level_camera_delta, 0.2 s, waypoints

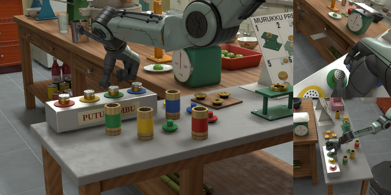R -108 415 1443, -24 96 17, 55 -1 83, 30, tips 22 22 129, 22 90 131, 8 52 89, -13 48 79. Camera 520, -1 30 95, 100 2 0

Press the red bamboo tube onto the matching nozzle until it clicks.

R514484488501504501499t500500500i500500500m500500501r500500500
